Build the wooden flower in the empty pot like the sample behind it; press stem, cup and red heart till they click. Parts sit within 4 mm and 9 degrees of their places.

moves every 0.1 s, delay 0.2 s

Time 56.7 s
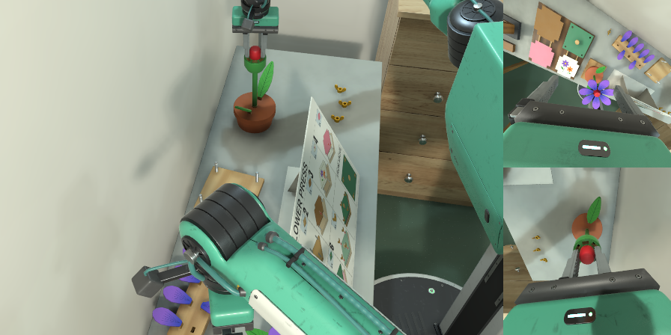C550 R503724531499600499400499502041e590661565 L494673329501600500488500599110e566630269

R501499499
R501494499
R501487499
R501483500
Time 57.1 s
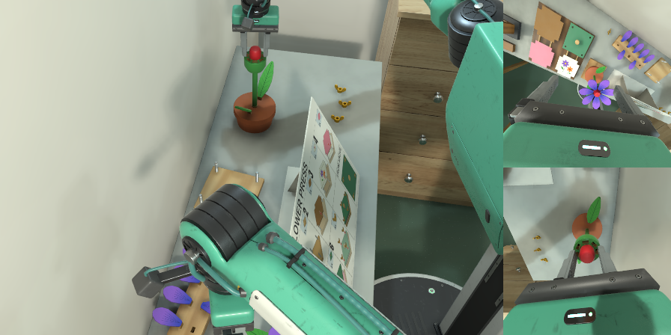C550 R503723531499600500400500502042e590661565 L495673329501600500488500599110e565630269

R502485500
R501491499
R501496499
hold
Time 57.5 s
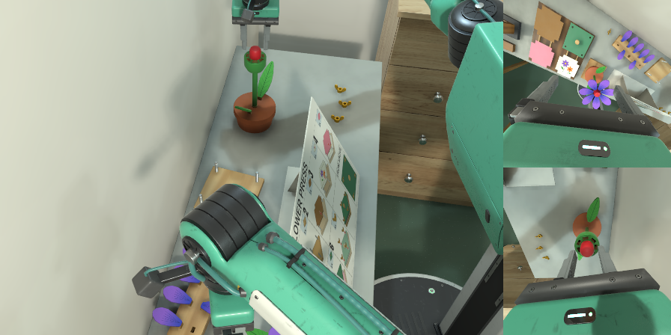C550 R503718531499600500400499502042e591660565 L495673329501600500488500599110e565630269

R501499499500499500460
R501499499500499500460
R502499499501500500461
hold
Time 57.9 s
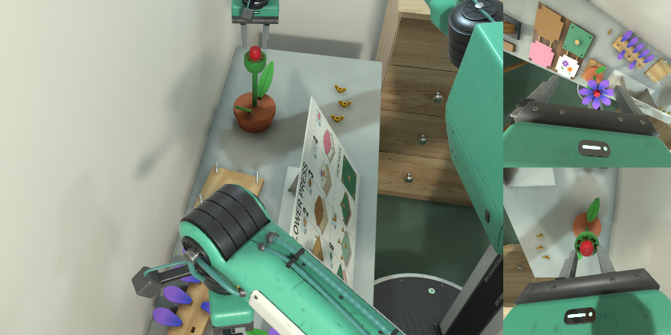C550 R503717531500600500400500501028e591660565 L494673329501600500488500599110e565630269

hold
R501504499
R501509499
R501512500
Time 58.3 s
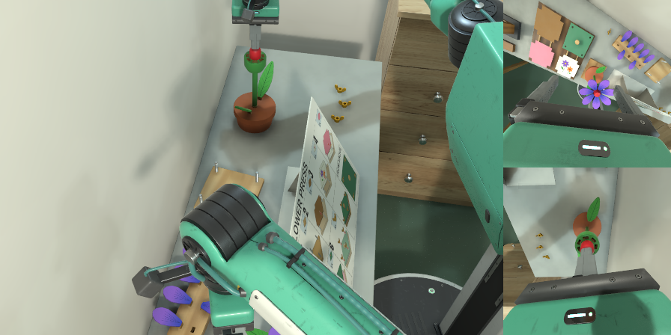C550 R503717531500600500400500501000e591660565 L494673329501600500488500599110e565630269

R501515500
hold
hold
R501516501
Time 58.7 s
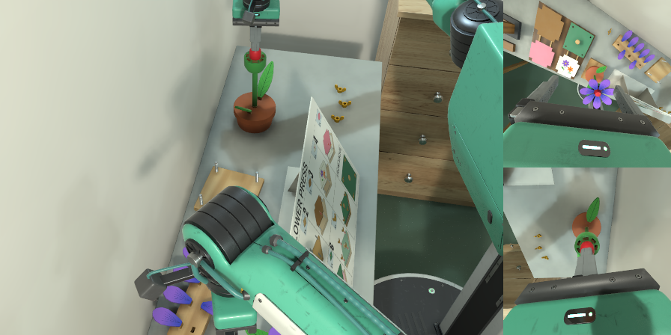C550 R503719531498600501400498501000e590660565 L495673328501600500488500599110e565630269

hold
R502514501
R501505501
R501496500
R501489497499497499500
